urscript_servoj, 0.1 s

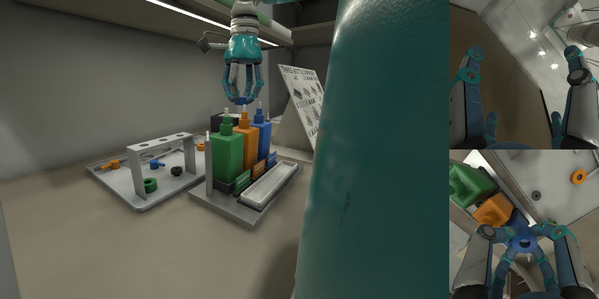R joints 113 114 -110 120 -76 85 -66, 319 -490 183, 3 0 -100, -1 -100 0, 27, tips 0 -19 122, 20 0 122, 0 22 122, -20 0 123. L joints 85 96 -58 114 -66 103 -48, 358 397 278, 0 0 -100, 0 -100 0, 126, tips 0 73 123, 73 0 123, 0 -73 123, -73 0 123. Torso joints 476. Base. Head -60 20. Camera 123 -80 219, 47 -81 -35, -86 -51 0
servoj([1.9721, 1.9953, -1.9228, 2.0924, -1.3336, 1.4755, -1.1556]) # right
rq_move(200) # right
set_thumb([0.000, -0.019, 0.122]) # right
set_index([0.020, 0.000, 0.122]) # right
set_middle([0.000, 0.022, 0.122]) # right
set_ring([-0.020, 0.000, 0.123]) # right
servoj([1.4761, 1.6669, -1.0114, 1.9831, -1.1544, 1.8018, -0.8417]) # left
rq_move(0) # left
set_thumb([0.000, 0.073, 0.123]) # left
set_index([0.073, 0.000, 0.123]) # left
set_middle([0.000, -0.073, 0.123]) # left
set_ring([-0.073, 0.000, 0.123]) # left
set_torso([0.476])
set_base([0.000, 0.000, 0.0000])
set_head([-1.0393, 0.3574])

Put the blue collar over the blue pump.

servoj([2.0896, 2.0953, -1.9512, 2.1221, -1.3262, 1.6154, -1.4391]) # right
rq_move(229) # right
set_thumb([0.000, 0.000, 0.111]) # right
set_index([-0.011, 0.000, 0.103]) # right
set_middle([0.000, -0.009, 0.105]) # right
set_ring([0.011, 0.000, 0.102]) # right
servoj([1.4730, 1.6666, -1.0130, 1.9851, -1.1571, 1.7974, -0.8417]) # left
set_torso([0.477])
set_base([0.000, 0.000, 0.0004])
